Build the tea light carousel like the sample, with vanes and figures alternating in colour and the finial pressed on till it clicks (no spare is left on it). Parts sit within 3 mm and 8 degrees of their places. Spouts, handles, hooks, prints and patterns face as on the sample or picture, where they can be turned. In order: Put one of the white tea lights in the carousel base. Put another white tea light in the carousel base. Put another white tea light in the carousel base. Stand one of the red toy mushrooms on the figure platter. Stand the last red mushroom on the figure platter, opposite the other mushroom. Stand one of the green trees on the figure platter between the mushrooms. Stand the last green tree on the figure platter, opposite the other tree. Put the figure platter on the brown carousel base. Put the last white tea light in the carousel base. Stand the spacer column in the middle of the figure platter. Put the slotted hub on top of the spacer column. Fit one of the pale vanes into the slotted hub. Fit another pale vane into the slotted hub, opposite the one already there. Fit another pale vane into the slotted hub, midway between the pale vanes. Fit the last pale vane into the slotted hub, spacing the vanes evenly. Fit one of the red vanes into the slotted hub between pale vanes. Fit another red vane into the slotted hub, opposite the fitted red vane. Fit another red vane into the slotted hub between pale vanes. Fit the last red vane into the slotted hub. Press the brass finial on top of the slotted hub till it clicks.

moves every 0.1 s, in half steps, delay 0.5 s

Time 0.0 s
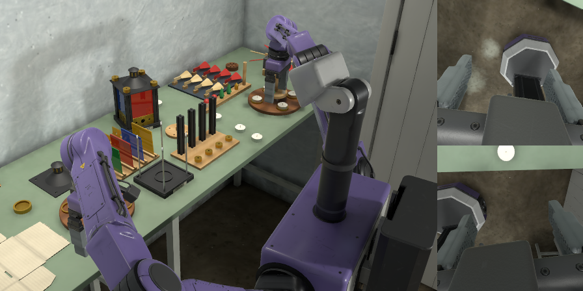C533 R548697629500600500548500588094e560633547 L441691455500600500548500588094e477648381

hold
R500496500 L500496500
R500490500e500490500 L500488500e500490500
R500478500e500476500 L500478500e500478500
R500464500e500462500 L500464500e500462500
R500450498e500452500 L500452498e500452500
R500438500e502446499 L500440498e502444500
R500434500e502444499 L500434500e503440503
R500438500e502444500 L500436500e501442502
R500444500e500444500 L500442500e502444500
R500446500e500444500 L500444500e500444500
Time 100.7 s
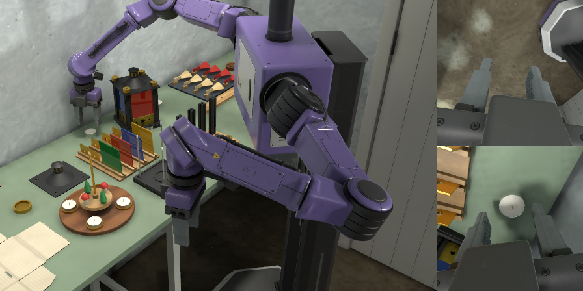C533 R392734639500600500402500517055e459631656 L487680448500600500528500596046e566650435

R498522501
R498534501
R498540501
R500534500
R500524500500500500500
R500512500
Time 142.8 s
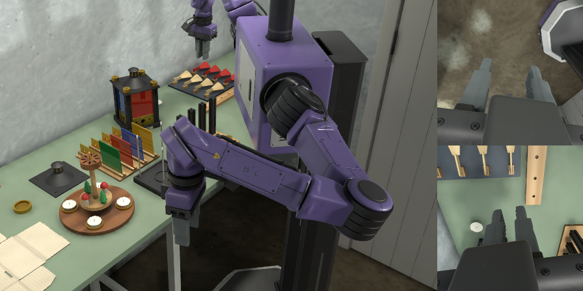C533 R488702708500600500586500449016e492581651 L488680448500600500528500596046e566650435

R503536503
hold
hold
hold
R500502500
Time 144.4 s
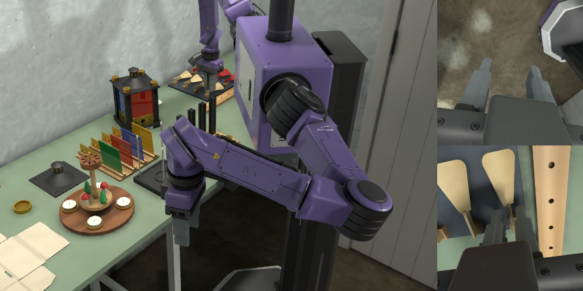C533 R494737714500600500579500439016e493606680 L488680448500600500528500596046e566650435

R500498500
R500488500
R500472500
R499448498
R497426495500498500500
R494396490500494500500
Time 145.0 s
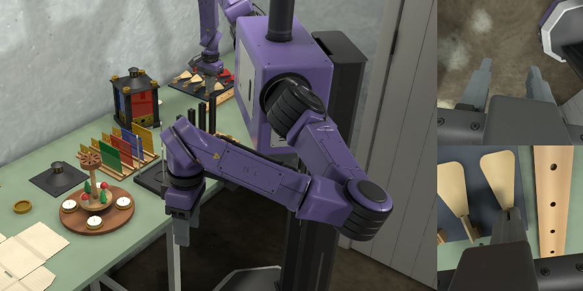C533 R494738714500600500579500439002e493606681 L488680448500600500528500596046e566650435

R488372481500490500500
R480358466500482500500
R470356449500474500500
R458368429498464500500e496420363
R450384413499456498500e490436353
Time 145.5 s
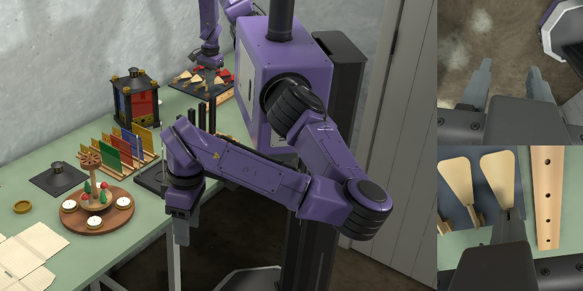C533 R494730714500600500580500439002e493601677 L488680448500600500528500596046e566650435

R442406398499448498500e494450354
R434426388499442498500e494466354
R429446381498438500500e504476365
R428462378498436500500e504488371
R427476376498434500500e510496381
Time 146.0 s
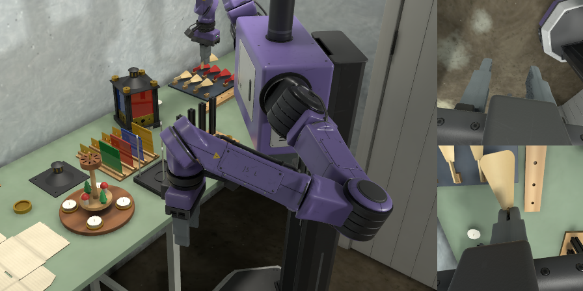C533 R489702705499600501588501453002e493583655 L488680448500600500528500596046e566650435

R425486375498434500500e517500395
R425492373498434500500e527500410
R426496371498434501500e538496431
R426498370498432501500e541494444
R429498368498432501500e537496454
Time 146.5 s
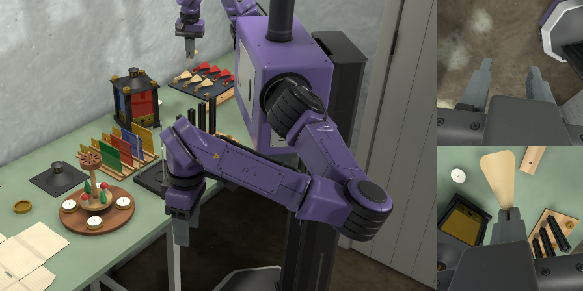C533 R475689682500600501600500492002e493576626 L488680448500600500528500596046e566650435

R429498368498432500500e533498461
R431498369498432500500e531494485
R431498367498432500500e527490509
R432498365498434501500e518488519
R434498363498434501500e504490524
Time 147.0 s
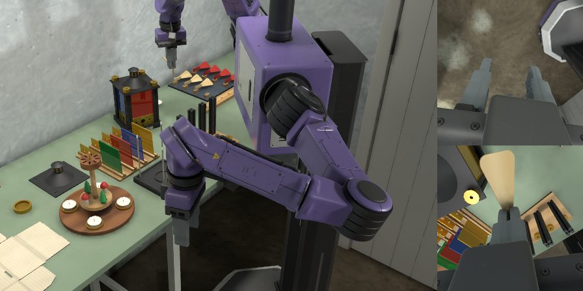C533 R461687656500600501593500537002e498576607 L488680448500600500528500596046e566650435

R436498364498434501500e492494523
R436496362498432501500e479498526
R437496360498432501500e471506515
R439496358498432501500e462510511
R441496359498432501500e455516505
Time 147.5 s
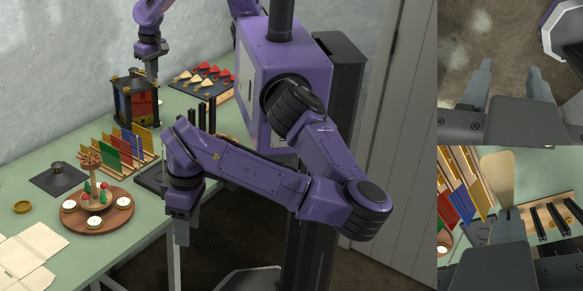C533 R447687627500600502563499578002e504574604 L488680448500600500528500596046e566650435

R443496359498434501500
R446498358498434501500e446528494
R448498358498434501500e442534491
R448496357498434501500
R450496359498434501500
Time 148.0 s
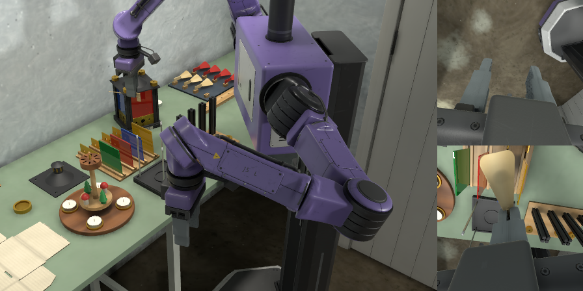C533 R436686602499600502525499597002e500575606 L488680448500600500528500596046e566650435

R450496359498434501500e434554477
R450498359498434501500e432562474
R450498359498434501500e428574475
R451500361498434501500e429586469
R453502368498438501500e430600468
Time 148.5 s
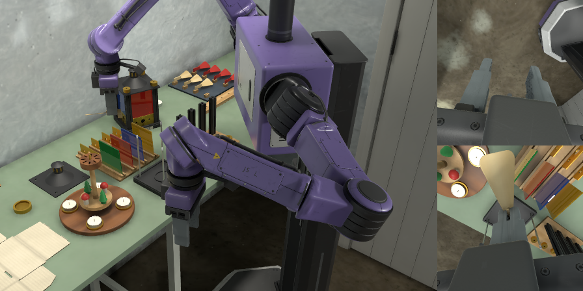C533 R426686574499600501479499598002e489581604 L488680448500600500528500596046e566650435

R459512388498448501500e441600466
R467522413498460501500e452594469
R479530447498474501500e468570479
R489532472
R496522491
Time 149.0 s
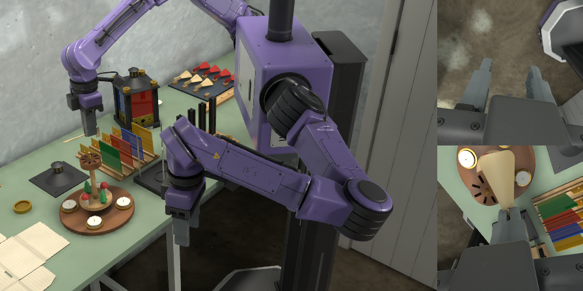C533 R417685545499600500437500578002e476594598 L488680448500600500528500596046e566650435

R499512498
hold
hold
hold
hold
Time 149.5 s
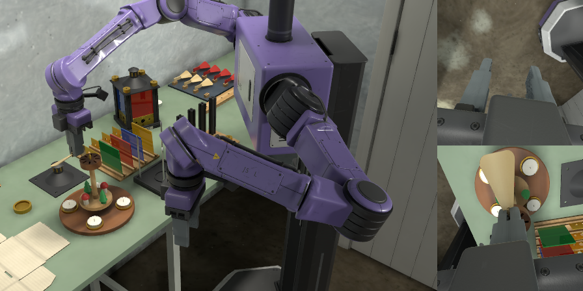C533 R412691531499600498421500561002e467612592 L487680448500600500528500596046e566650435

R500504502
R500508502
R500512502
R500512500
R500514500
R502514500
R502514500500500498500
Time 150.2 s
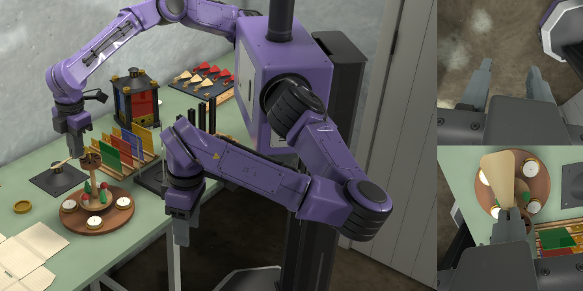C533 R412691531498600498421500561002e467612592 L488680448500600500528500596046e566650435

R502514500
R500514500
R500516500
R500516500
R500516500
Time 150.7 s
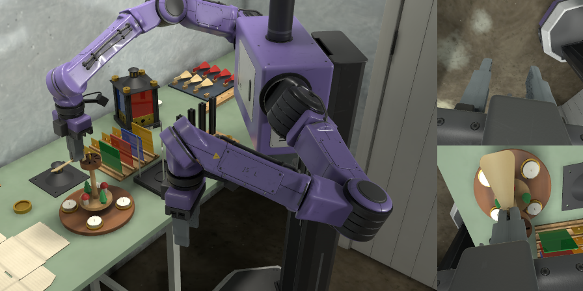C533 R412694531498600498421500561002e466613591 L488680448500600500528500596046e566650435

R500516500
R500518500
R500520500
R500520500
Re495508505
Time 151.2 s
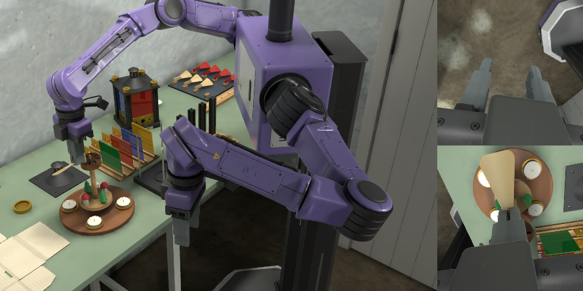C533 R412696531499600499421500561002e466615591 L488680448500600500528500596046e566650435

R500500500
hold
hold
hold
hold
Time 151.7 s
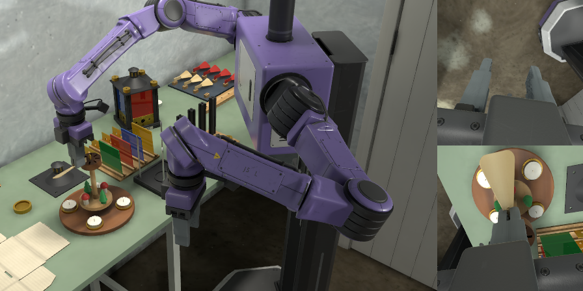C533 R412699531499600499421500561002e465616591 L488680448500600500528500596046e566650435

hold
R500498500
R500496500
hold
R500496500500500500511
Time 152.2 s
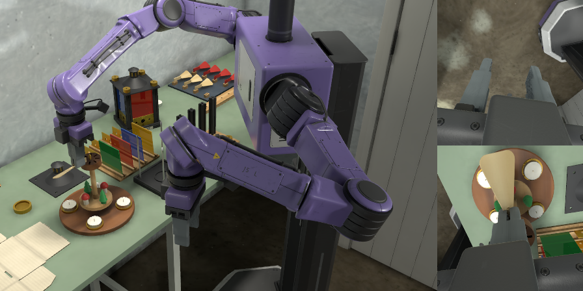C533 R412699531499600498421500561002e465616591 L488680448500600500528500596046e566650435

hold
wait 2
R500498500
R500486500
R500472500
R501456504500502500500
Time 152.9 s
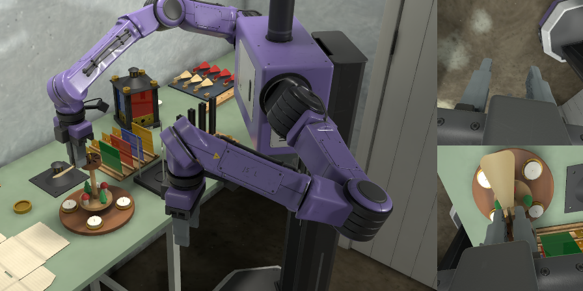C533 R412698531499600498421500561013e465616591 L488680448500600500528500596046e566650435

R504446509500504500500
R515452531500514500500
R527466555500526500503
R544490586500542500500
R557506610500554500500
R565518626500560500500
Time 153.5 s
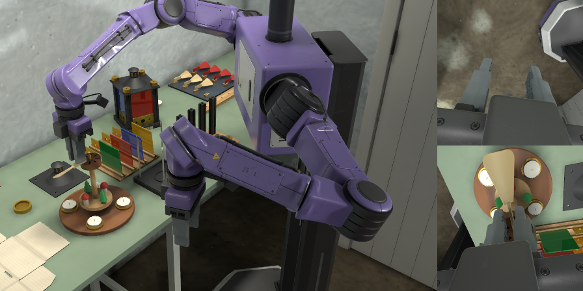C533 R412692531499600499422500562013e466613592 L488680448500600500528500596046e566650435

R568524631500564498500
R569526633500564498500
R568528631500566498500
R567528633500566498500
R569528633500566498500
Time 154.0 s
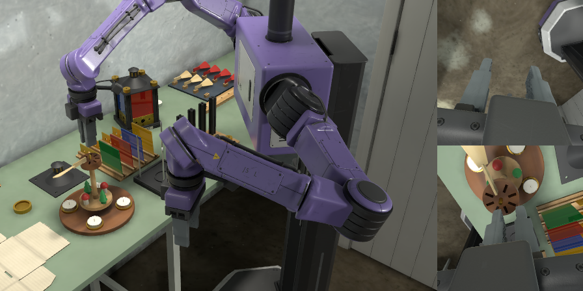C533 R419689545498600499438500579016e470600600 L488680448500600500528500596046e566650435

R569528633500564498500
R567528633500564498500
R565528632500564498500
R563528634502566499500
R561528633502566499500
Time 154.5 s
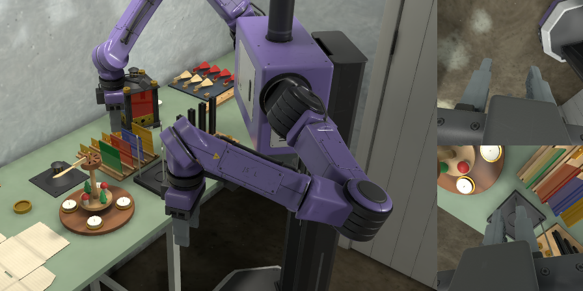C533 R431695572498600499479501598016e480585612 L488680448500600500528500596046e566650435

R560528635502564499500
R558528635500564498500
R558528637500564500500
R556528636500564500500
R553528638502564500500
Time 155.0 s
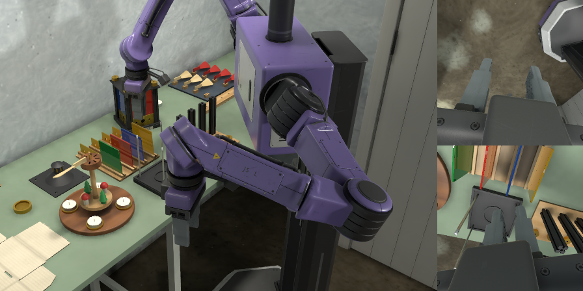C533 R444700599498600500524501597016e489578620 L488680448500600500528500596046e566650435

R551526637502564499500
R549526639502564499500
R549528641502566499500
R548528642502566499500
R546528644502564499500
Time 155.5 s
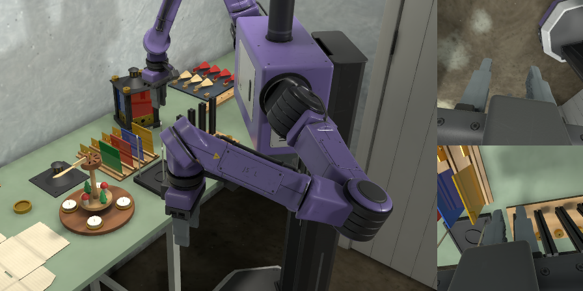C533 R455706627499600499565501576016e493576628 L488680448500600500528500596046e566650435

R544528643502564499500
R541528645502564499500
R541528647502564499500
R541528647502564499500
R541528647502564500500
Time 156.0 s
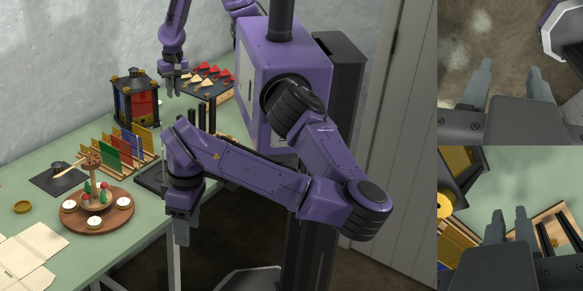C533 R465712655499600500592501539016e493578642 L488680448500600500528500596046e566650435

R541526647502564500500e517544577
R541526647502564500500
R541528645502564499500e504554565
R540532640500562498500e497560559
R533536620500552498500
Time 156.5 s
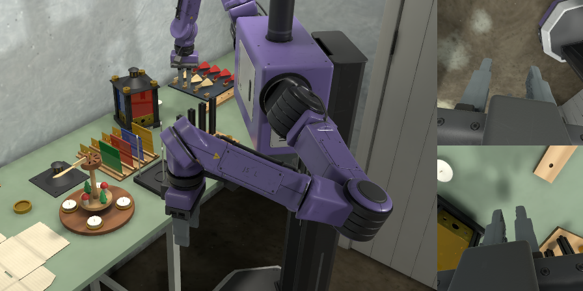C533 R473718686500600500600500490016e494586661 L488680448500600500528500596046e566650435

R525540597502542500500
R515540562502526500500
R508538533
R503526513
hold
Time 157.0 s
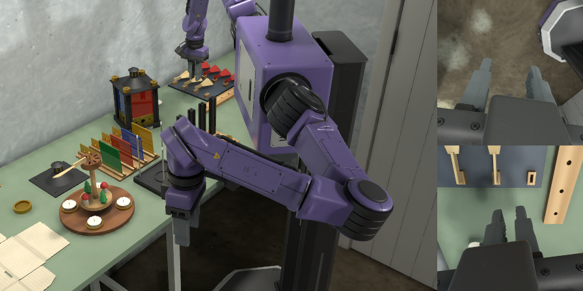C533 R481724714500600499586499449016e496597675 L488680448500600500528500596046e566650435

hold
hold
hold
R500508500
R500520500
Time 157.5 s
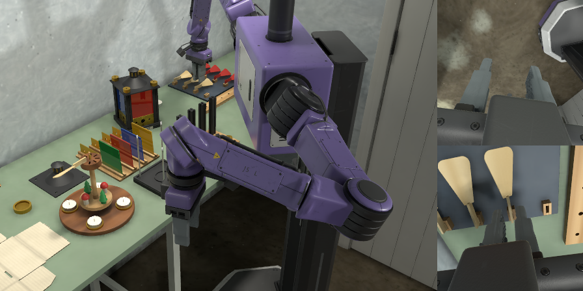C533 R483731722500600500579499439016e495604680 L488680448500600500528500596046e566650435

R500532500
R500540500
R500534500
R500524500
hold
R500504500500500500484
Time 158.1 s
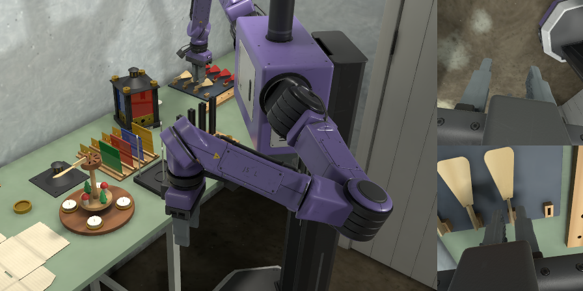C533 R483733722500600500579500439016e495605681 L488680448500600500528500596046e566650435

R500502500
hold
hold
R500498500
R500488500
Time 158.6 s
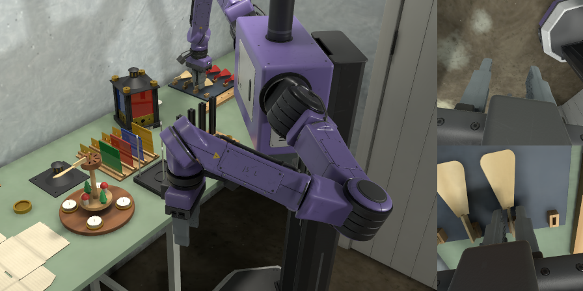C533 R483738723500600500579500439016e495610683 L488680448500600500528500596046e566650435

R500472500
R499444498
R499420496500496500500
R494392484500484500500e493420438
R491374471500470500500e486410416
R484370450500452500500e481406398
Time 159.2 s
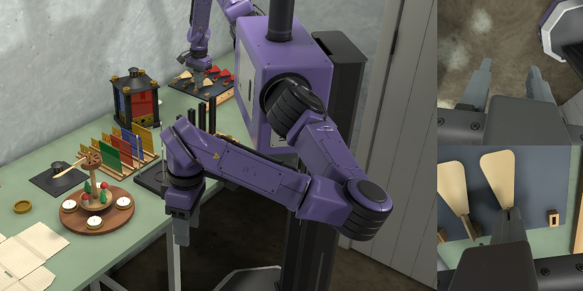C533 R483738723500600500579500439002e495610683 L488680448500600500528500596046e566650435

R478376434500434500500e481414388
R471394420500420498500e484424386
R469412412499410498500e490436388
R467430405498402500500e494448393
R464444400498398500500e500456397
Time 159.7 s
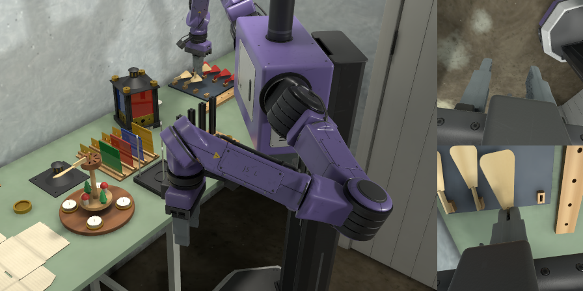C533 R482719720500600500585500447002e494597675 L488680448500600500528500596046e566650435

R462454397498394500500e501464399
R463464395500392500500e503472402
R463472395500392500500e502478403
R463478395500392500500e508482411
R463484395498392500500e513486419
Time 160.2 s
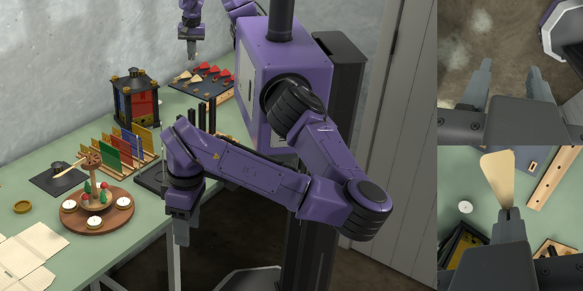C533 R476699703500600501600500503002e492582652 L488680448500600500528500596046e566650435

R463488394498390500500e517490424
R463492394498390500500e522492431
R461494393500390500500
R461494393500390500500
R461494393500390500500
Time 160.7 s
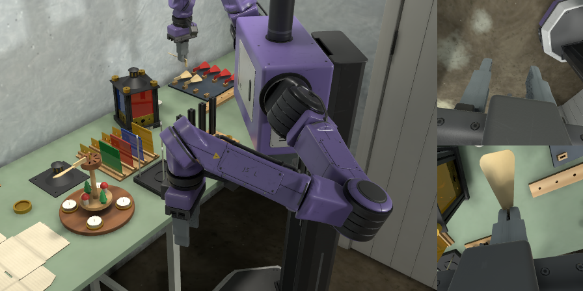C533 R469692682499600501572500570002e493576632 L488680448500600500528500596046e566650435

R463494395498390500500
R463496395498392500500
R461496395498392500500e526492496
R459496393498390501500e518494492
R459494393498390501500e510498486
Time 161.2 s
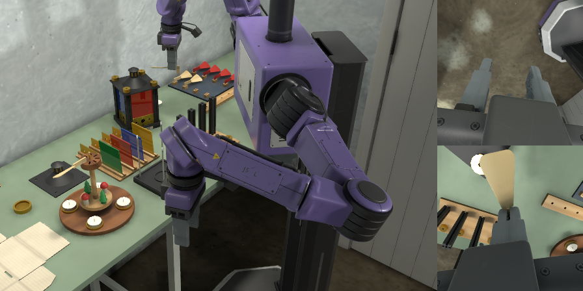C533 R461690658499600501495499600002e501573617 L488680448500600500528500596046e566650435

R459494393498390501500e505500487
R461494393498390500500
R462494391498390500500
R462494391498390500500
R461494393498390501500
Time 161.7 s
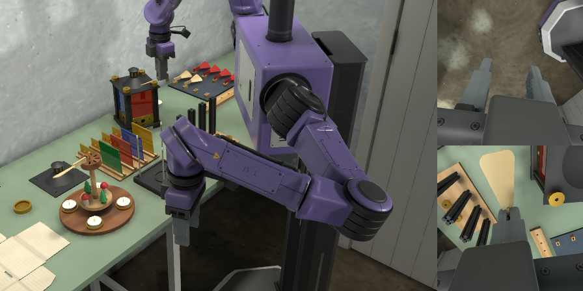C533 R455689639499600500433500574002e505572616 L488680448500600500528500596046e566650435

R461496393498392501500
R461494393498392501500
R461494393498392500500
R461494393498392500500
R461494393498392500500
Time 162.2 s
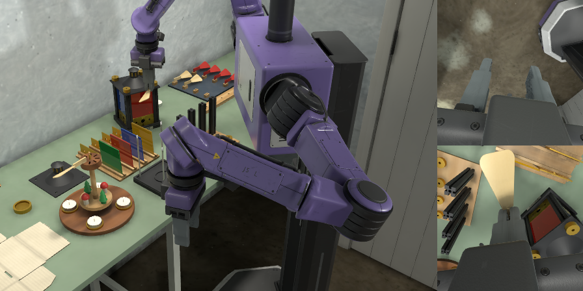C533 R448688618501600500400501507002e505572614 L488680448500600500528500596046e566650435

R461494395498392500500e446524501
R461494395498392500500e443528496
R463496395498392500500e442532491
R463496395498392500500e440536491
R463496395498394500500e439542486
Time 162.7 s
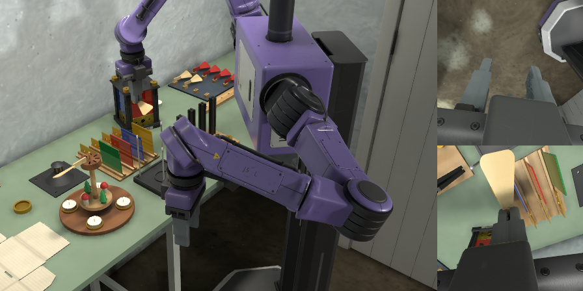C533 R441687596501600500424501436002e498574617 L488680448500600500528500596046e566650435

R463494395498394501500e440546483
R463494395498394501500e440552476
R462496397498394500500e443556471
R463500402498398500500
R468510415498412500500
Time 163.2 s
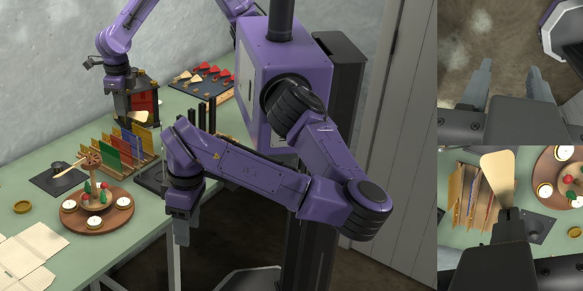C533 R433686575502600501490501401002e486580616 L488680448500600500528500596046e566650435

R476520432500430502500
R486530457500456502500
R493532478
R498524493498492500500
hold
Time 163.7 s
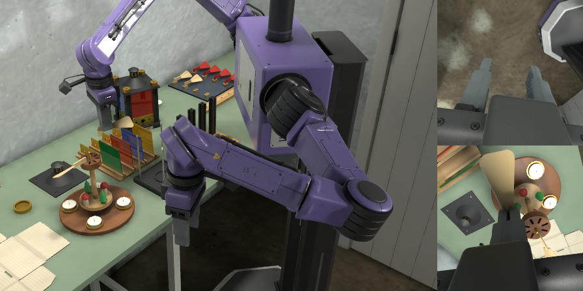C533 R426685554502600502560500420002e474590610 L488680448500600500528500596046e566650435

R500504502
R500502502500500500500
hold
R500500500
R500502500
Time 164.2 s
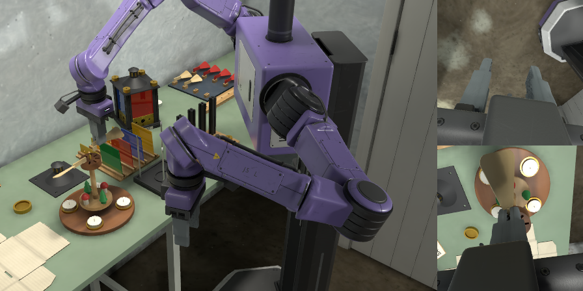C533 R424691546502600502578500438002e469599605 L488680448500600500528500596046e566650435

R500504500
R500510500500498500500
R500512502
R500514502
R500514500
R500514500
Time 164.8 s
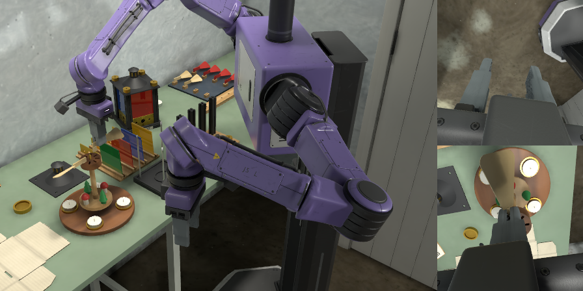C533 R424691546502600501578500438002e469599605 L488680448500600500528500596046e566650435

R500514500
R500514500
R500514500
R502516500
R500516500
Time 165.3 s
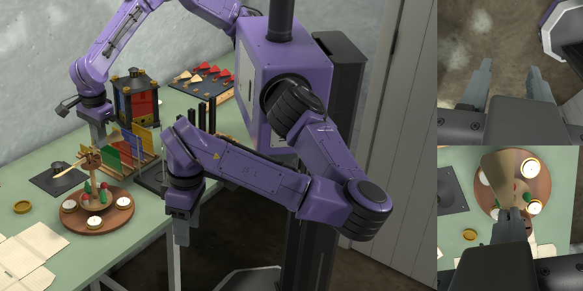C533 R424694546502600502579500439002e468600605 L488680448500600500528500596046e566650435

R500516500
R500518500
R500518500
R500520500
R500516500
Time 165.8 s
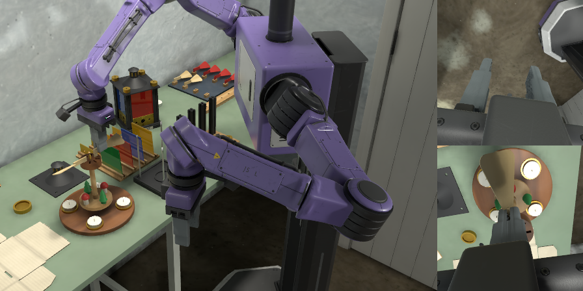C533 R424696546501600501579500439002e467601605 L488680448500600500528500596046e566650435

R498500500500500500500
R500500500
hold
hold
hold
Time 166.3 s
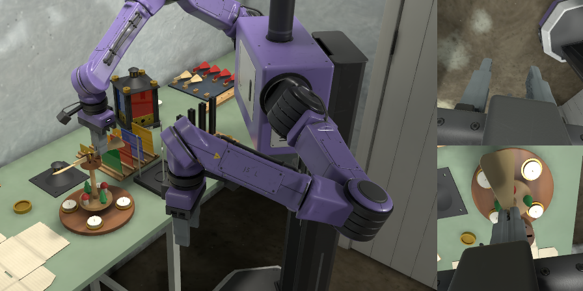C533 R424699546501600501579500439002e467602604 L488680448500600500528500596046e566650435

hold
hold
R500498500
R500496500
hold
R500496500500500500511
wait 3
R500498502
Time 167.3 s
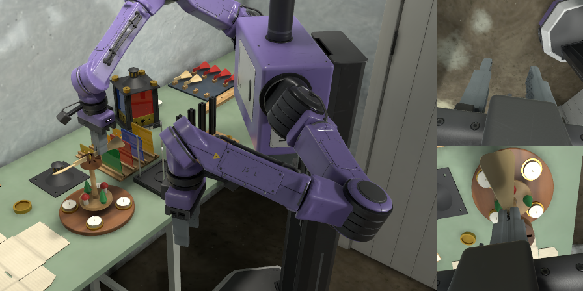C533 R424698546501600501579500439002e467602604 L487680448500600500528500596046e566650435

R500486502
R500470502
R501454502500502500500
R504444509500508500500
R512448526500526500500
R521462549500548500500
